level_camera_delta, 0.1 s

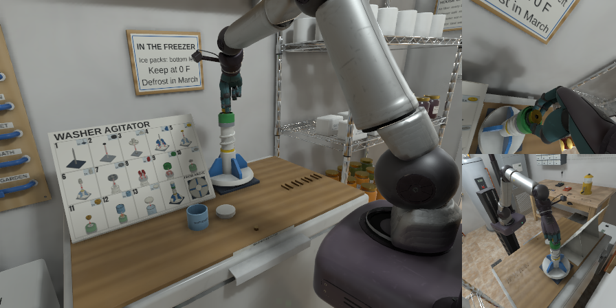R -20 143 904, 0 100 -2, -6 2 100, 19, tips 14 28 124, 25 64 126, 6 61 125, -10 41 58, -21 40 52. Base. Camera 432, -1 33 95, 100 4 0

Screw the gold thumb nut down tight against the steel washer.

R497499499501576498485t506529489i497483494m499488495r499501499l500500500 B500500500
